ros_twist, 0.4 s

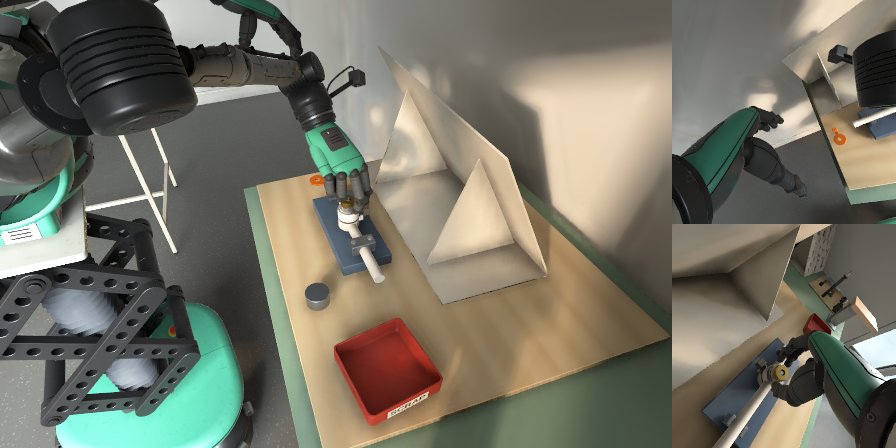R 522 -299 96, 0 -1 -100, 12 -99 1, 31, tips 15 24 124, 24 70 125, 7 70 125, -10 40 66, -22 39 60. L 496 -41 261, 0 0 -100, -100 0 0, 96, tips 15 12 123, 21 -106 124, 4 -106 125, -13 -107 122, -28 -104 102. Camera 268 -786 533, 31 67 -67, 89 -46 -5

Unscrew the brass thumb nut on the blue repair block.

right_twist: {linear: {x: 0.002, y: 0.001, z: 0.000}, angular: {x: 0.01, y: -0.01, z: -0.65}}
right_gripper: {position: 0.031}
right_thumb: {thumb_x: 0.000, thumb_y: 0.000, thumb_z: 0.000}
right_index: {index_x: 0.000, index_y: 0.000, index_z: 0.000}
right_middle: {middle_x: 0.000, middle_y: 0.000, middle_z: 0.000}
right_ring: {ring_x: 0.000, ring_y: 0.000, ring_z: 0.000}
right_little: {little_x: 0.000, little_y: 0.000, little_z: 0.000}
left_twist: {linear: {x: 0.000, y: 0.000, z: 0.000}, angular: {x: 0.00, y: 0.00, z: 0.00}}
left_gripper: {position: 0.096}
left_thumb: {thumb_x: 0.000, thumb_y: 0.000, thumb_z: 0.000}
left_index: {index_x: 0.000, index_y: 0.000, index_z: 0.000}
left_middle: {middle_x: 0.000, middle_y: 0.000, middle_z: 0.000}
left_ring: {ring_x: 0.000, ring_y: 0.000, ring_z: 0.000}
left_little: {little_x: 0.000, little_y: 0.000, little_z: 0.000}
